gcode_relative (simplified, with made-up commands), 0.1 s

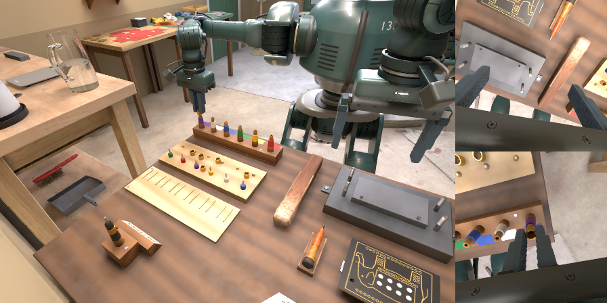R 273 -410 97, 0 0 -100, -21 -98 0, 14. L 479 42 200, 0 0 -100, 0 -100 0, 110. Base. Camera 870 -54 455, -72 -32 -61, -37 93 -5

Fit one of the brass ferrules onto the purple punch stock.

T1 G91 G1 X-0.1 Y-0.1 Z-2.1 A0.0 B0.0 C0.0 S0.5
